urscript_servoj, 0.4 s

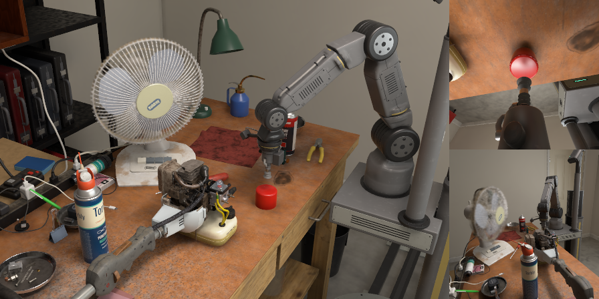R joints -37 15 12 113 -4 53 51, 341 307 96, 0 0 -100, 0 -100 0, 40. Torso joints 476. Base. Camera -185 1475 868, 44 -76 -47, -86 -50 1
servoj([-0.6374, 0.2557, 0.2166, 1.9735, -0.0687, 0.9221, 0.8887])
rq_move(0)
set_torso([0.476])
set_base([0.000, 0.000, 0.0000])

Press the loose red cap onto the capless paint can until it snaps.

servoj([-0.6402, 0.2709, 0.2135, 1.9844, -0.0732, 0.8950, 0.9006])
rq_move(255)
